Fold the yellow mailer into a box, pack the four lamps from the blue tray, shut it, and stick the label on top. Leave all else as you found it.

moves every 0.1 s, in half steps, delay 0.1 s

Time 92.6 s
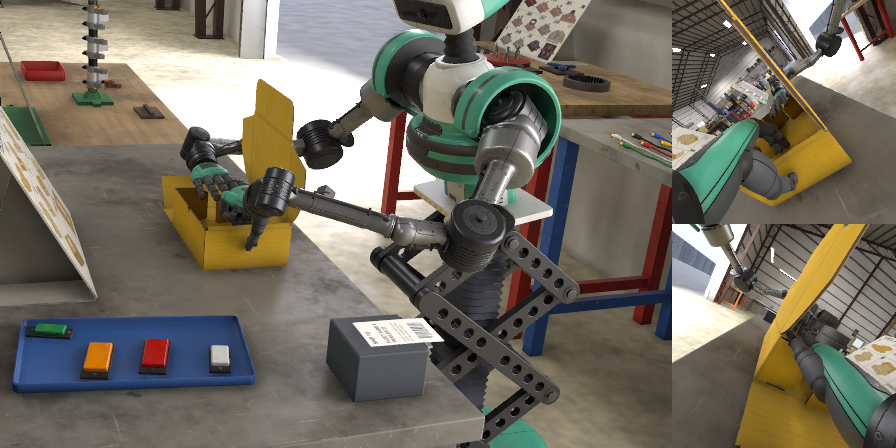C520 R457673721531582452520445419027t549606574i527643597m504653602r483645597l460623585e501655809 L471662663483591538535542416036t515477624i523425626m506425625r490460564l478460558e566639625

Rt502497504 L496524500i500505499l501500499
Rt502497504 L494530501t500495499
L494536501
L496538500i500503500
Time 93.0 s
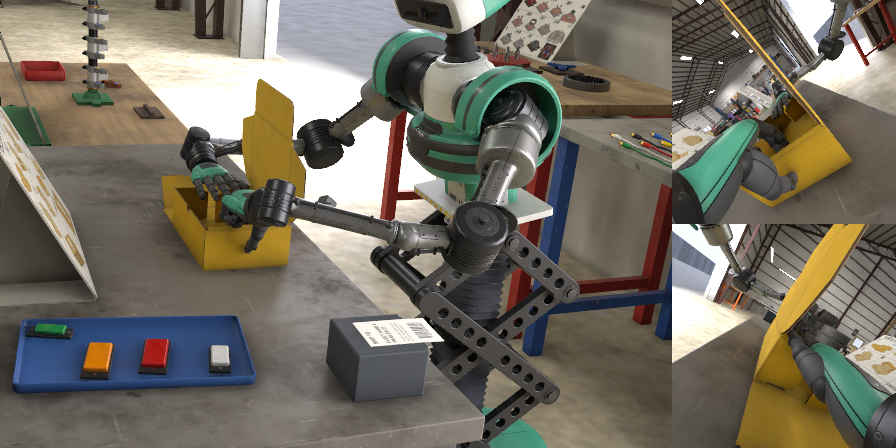C520 R457673721531582452520445419027t548606574i527643597m504653602r483645597l460623585e501654809 L471662664481590540534544417034t515476624i524427625m506427625r490458562l479460557e566639625

Rt501497504 L496536500r500501501
hold
hold
L492540507t500496500i500502500m500502500r500501501
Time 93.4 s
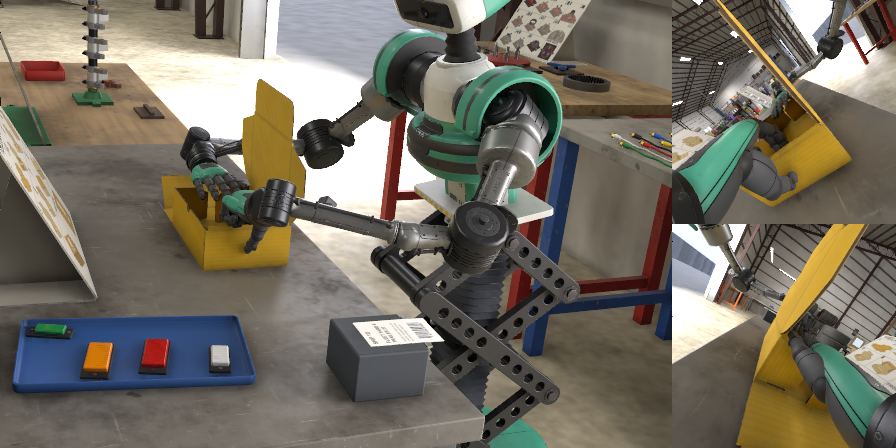C520 R457673721531582452520445419027t547606574i527643597m504653602r483645597l460623585e501655809 L471663663481590539533544417034t515476624i524427625m506427625r490458561l479460557e566639625

L491544512t500499500i500501500m500501500r500500501
Rt501498504 L489546516t500500499i500499500m500499500
L490546518t500500499i500497500m500497500r500501502
L491544512t500499500i500497500m500496500
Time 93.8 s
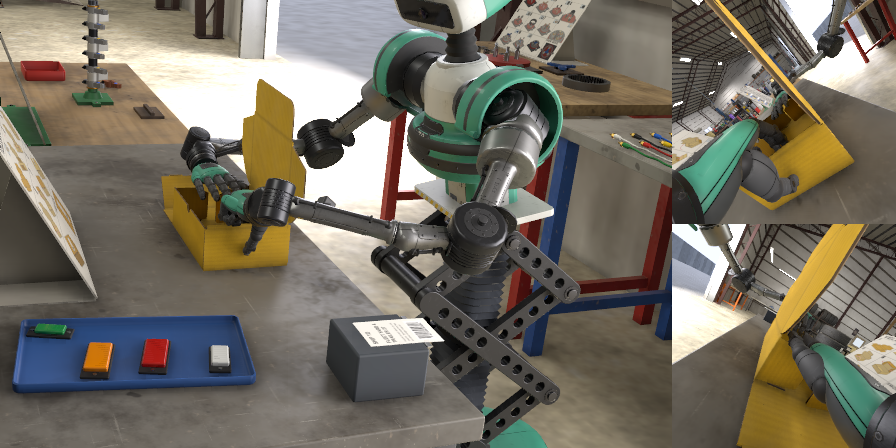C520 R457673721531582452520445419027t548606574i527643597m504653602r483645597l460623585e501655809 L470663665480590539534543416040t515482624i524426625m506427625r490456558l479461557e566639625

L493544511505502492500t500498500i500497500m500496500
Rt501497504l498498501 L493544509t500498500i500497500
Rt502497504 Lt500496500i500498500m500499500r500502505
Lt500495500
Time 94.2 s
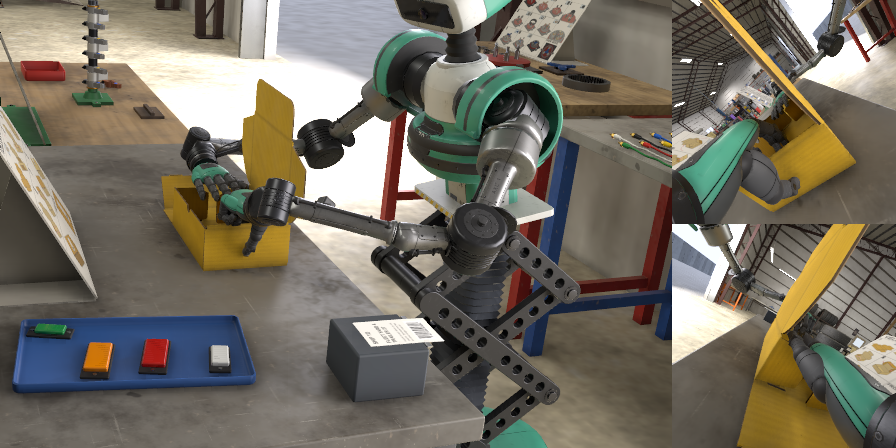C520 R457674721532582452520445419027t548606574i527643597m504653602r483645597l460622586e501655809 L470663666479590539533544416046t515484624i524422625m507423625r490456557l479461557e566640625

Lt500494500r500502506
Rt502496505l498500500 L495542508503502489500t500499500i500503500m500502500r500504510l500500503
Rt503496505 L494530506497502488500i500505500m500504500r500503509
L496518505491502485500t500500501m500504500
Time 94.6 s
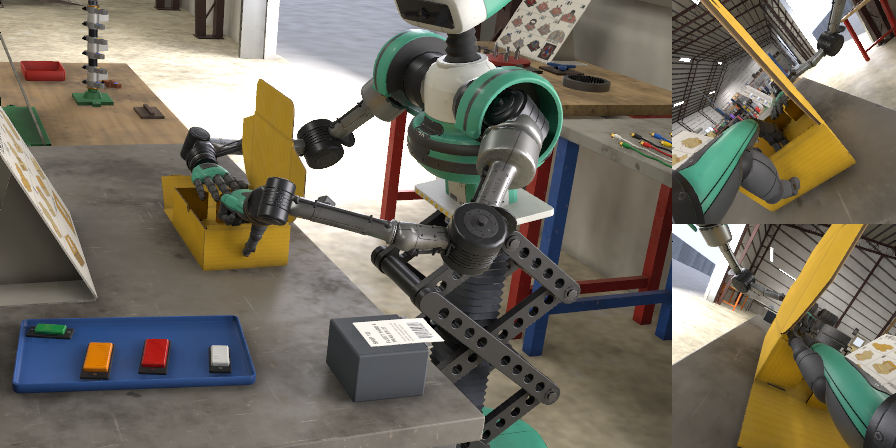C520 R457674721532582452520445419027t549606574i527643597m504653602r483645597l460623585e501655809 L470663665480591537534541415045t515484624i524424625m506424625r490459559l479461559e565639625

Rl499500501 L496506505488502484500t500492500i499503500m500502500r500501507
L496494505487502487500r500500505l500500499
Rt502496505l499498503 L496496500487500489500t500491498i499504499m500503499r500500502l501500498
Rt502496504l499497503 L498500497487500489500m500504499
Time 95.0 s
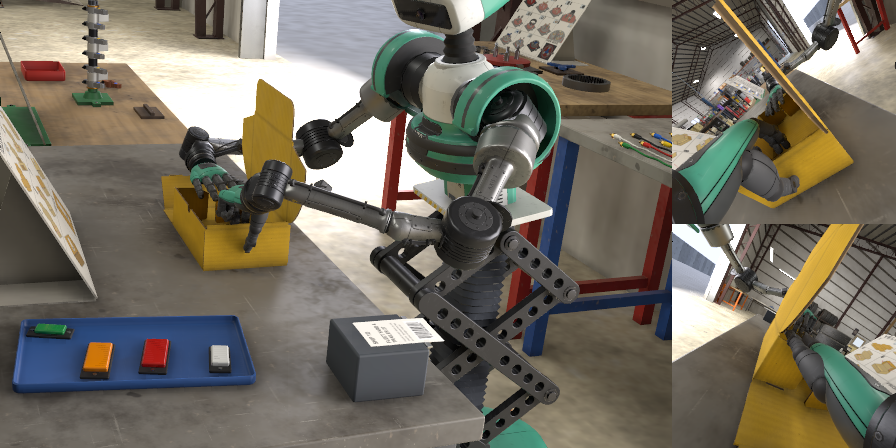C520 R456673721531582452520445419028t553605575i527643597m504653602r483645597l460624583e500655809 L470662665488596527536529412040t515480624i523426625m506426625r490460564l478461559e563636624

Rl499497504 L499502494486500492500t500493499i500505499l501500498
Rl499498502 L499502494486500492500t500496500m500504500
Rl499497503 L499504491486500492500l500500499
Rl499495505 L499504491487500494500t500497500i500504500m500504500
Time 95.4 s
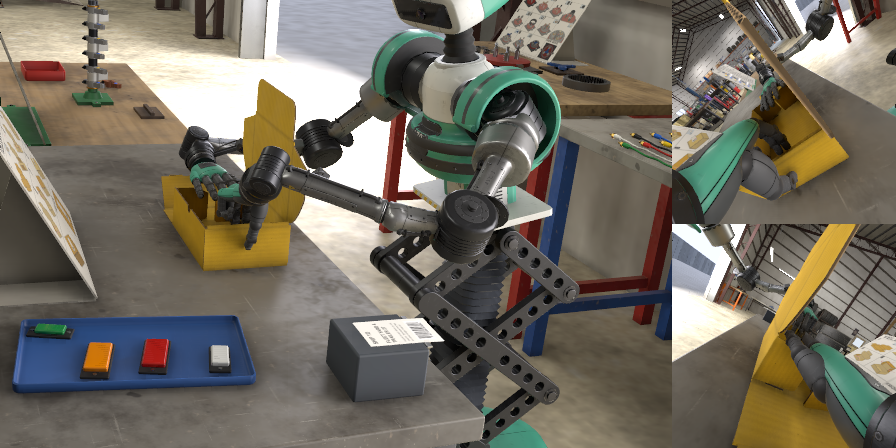C520 R456673721531582452520445419029t553604575i527643597m504653602r483645597l460623586e500654809 L471662664493598516538518409032t515475624i524428625m507428625r490460563l479461557e561633624

Rt502498503l499498502 Lt500496499r500499499
Rl499499500 L497504495496500498500i500504500
Rt500499502l499500499 Lt500497500i499505500m500504499
Rt497500501l499500498 Lt500498500i499505499m500504499
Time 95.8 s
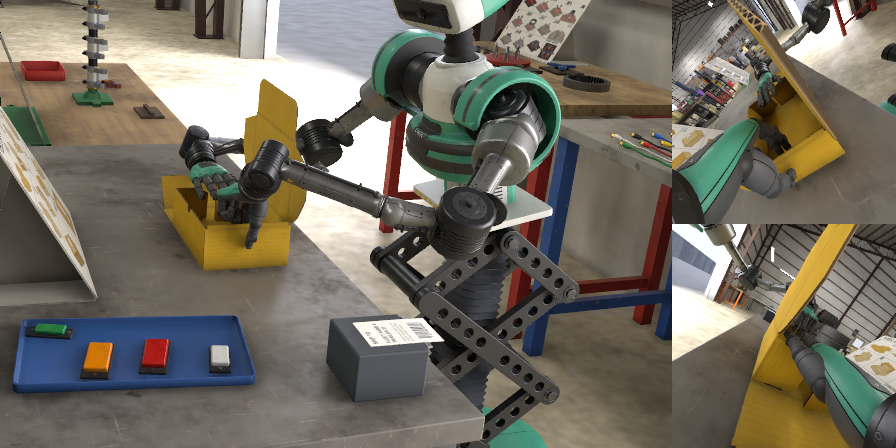C520 R456673721530582452521445419029t554604575i527643597m504653602r483645597l460621588e500654809 L471662663494599513538514409027t515471623i524429626m507429625r490459563l479461557e560632623

Rt495501501l499500498 Lt500498500m499505499
R496502498500500500500t498500501l499500498 L496502498t500498500i500505499
Rt499500502l499500498
Rl499501497 Lt500497499m500504499
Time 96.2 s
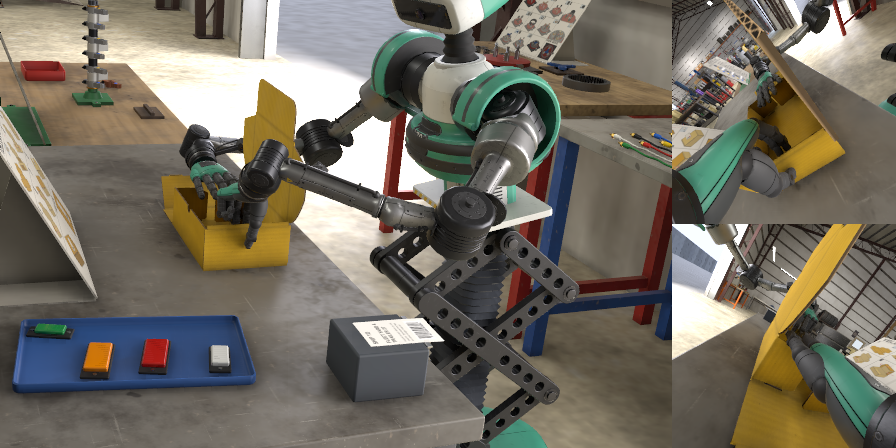C520 R456673721529583452522445419028t552605575i527643597m504653602r483645597l460620589e501655809 L471662663495599513538514409024t515471624i524432625m506432625r490459563l479461557e560632623

Rt499500501l500502496 L500502500t500494498i500504499
Rt498500500l500502496 Lt500493498i499505499m500504499l500500499
R500506500l500503495 Lt501492498m500504499r500500499
Rt500499501l500503495 Lt501491498i499505499m500504499
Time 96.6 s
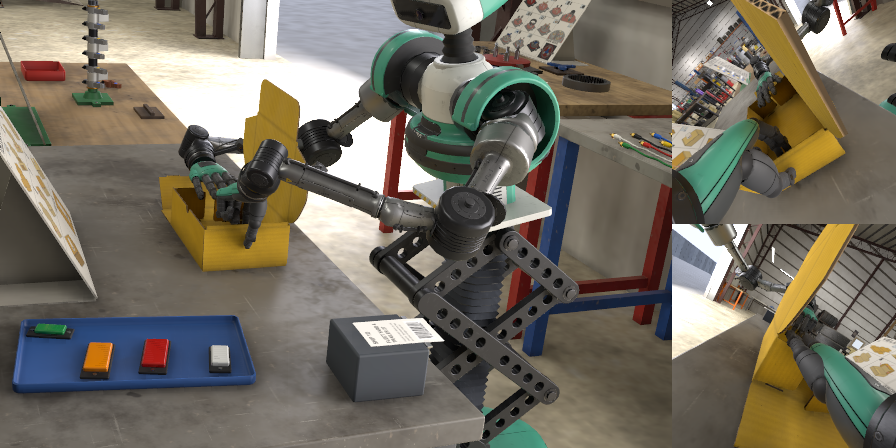C520 R456673720530582452521445419028t551605575i527643597m504653602r483645597l460621588e500654809 L471662663495599513538514409021t515470623i523434625m506434625r490459562l478461556e560632623

Rt501499501l500503495 Lt501490498m500504499
Rl499502495 Lt501489497i500505499m500505499r500500499l501499499
R500506500502500499500l499503494 Lt501488497i500506499m500505499
R501518502504500495500l499502496 L501502502t501487496i500506499m500506498
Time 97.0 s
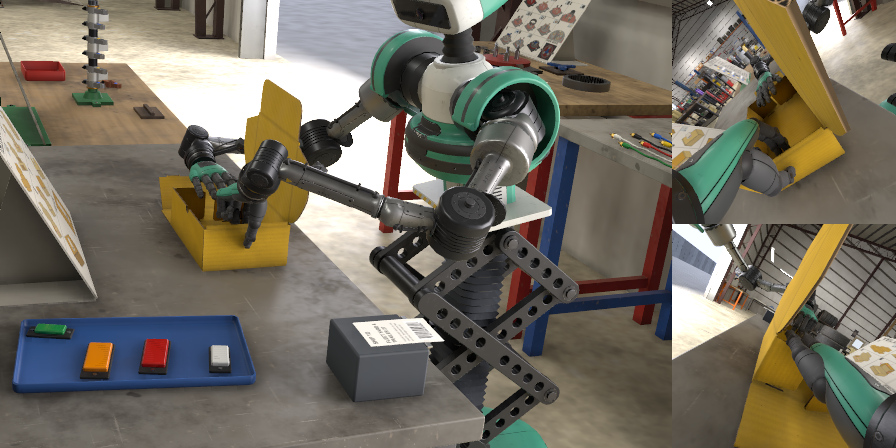C520 R456673720530582452521445419028t552605575i527643597m504653602r483645597l460623584e500654809 L471662663495599513538514409017t515468623i523436625m506436625r490459561l479460555e560632623

R504532502507500491500t499500501l500500501 L503502501t501485496i499507499m500506498r500499499l500500499
R503530501507500491500 L503502501t501484495i499508498m500507498r500499498
R503528501l500499502 L500504500502502499500t502483494m500508497r500499498l500499498
Rt497499503l500498503 L498504501t502484495i499509497r500499497l500499498
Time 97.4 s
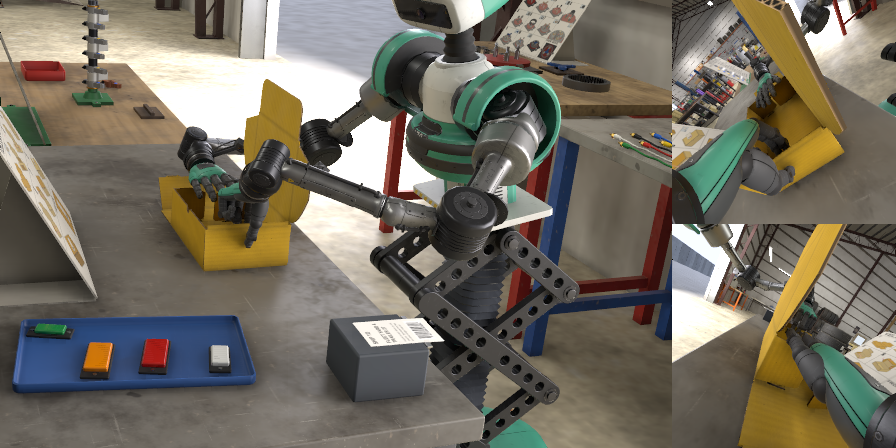C520 R456674721533582453519446418027t553606572i527643597m504653602r483645597l461625582e500654809 L472662663494599513538514408015t515467623i523436625m507437625r490458560l478460554e561632623

Rt497498504l499497504 Lt502482494i499510497l500499498
Rt497498504 Lt502479493i499511497m499509497
Rt496499504l499496504 Lt503478492
Rt497499505l498497503 Lt503477491i498512496m499510496r500500501l501500501
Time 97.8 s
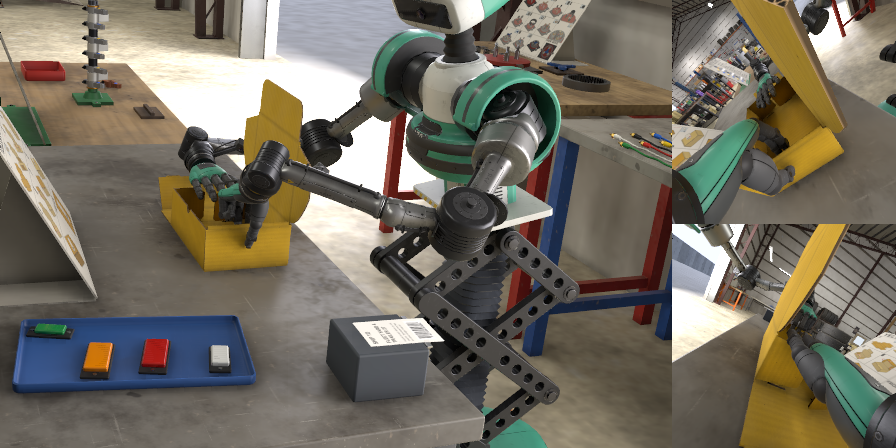C520 R456674721532582453519446418027t551606572i527643597m504653602r483645597l461624584e500654809 L472662663495599513538514408014t515466623i524437625m506437625r490458558l478459552e561632623

Rl498497503 Lt503477491
Rt497498505l498497503 Lt503476490i498513495m500511495
Rt497497505l499498503 Lt503475489
Lt504474489i499514495m499512495r500500499l500500499
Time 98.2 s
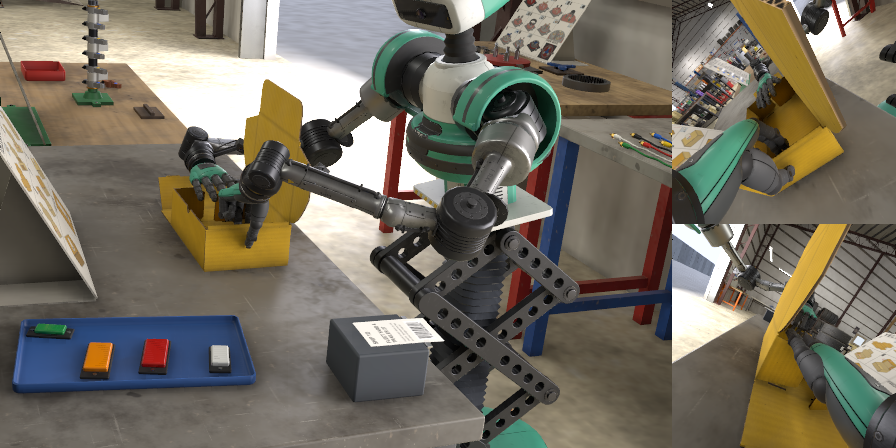C520 R456673721532582453519446418027t551606573i527643597m504653602r483645597l460622586e500654809 L472662662495599513538514408014t515466623i523437625m507438625r490458559l479459553e561632623

Rt499496506 Lt504473488i498514495
Rt501496506l500496504
Rt499497506l500499500 Lt504471487i498515495m500513494
Lt503479492i499511497m500509496
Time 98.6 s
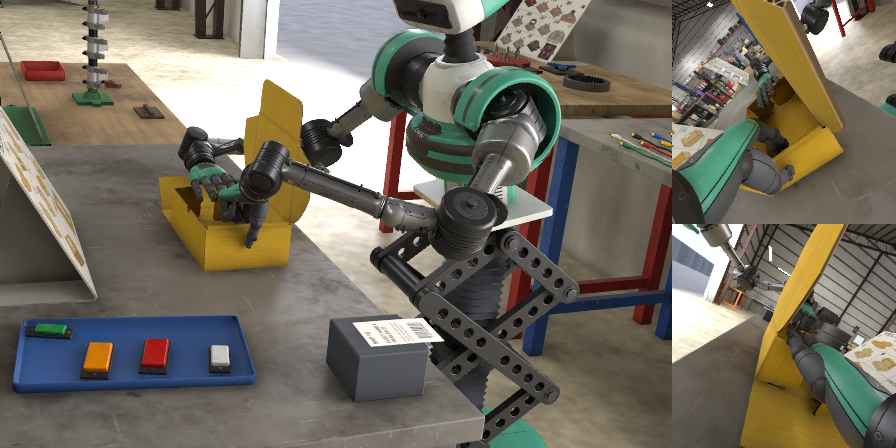C520 R456674721533582453518446418028t552605573i527643597m504653602r483645597l460619589e500654809 L472662662495599513537514408013t515466623i523437625m506438625r490458558l479459552e561632623

Rl499502497 L497498502t501494498i500503499m500503499
Rt497497506l500501499 L497496502t500501500i500499500m499499500
L497494502500500500500t500501500i500499500m500499500
L497494499t500501500i500498500m500498500
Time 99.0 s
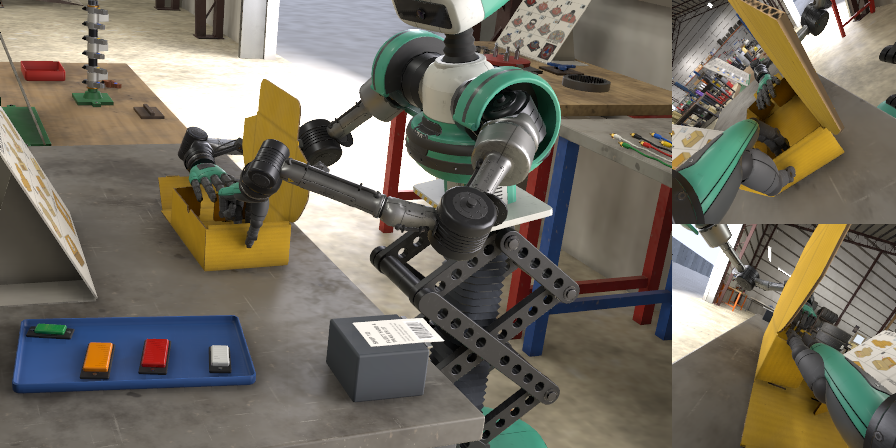C520 R456674721533582453518446418027t549606574i527643597m504653602r483645597l460622586e500654809 L472661663495599513537514408019t515470624i524436626m506436625r490458558l479459552e561632623

Rl499500499 Lt500500499i500498500m500498500
Rl499501499 Lt500505499i500494499m500494499r500501502l500501501
Lt500503499i500497499m500497499
Lt500504500i500497499m500497499r500501504l500500503
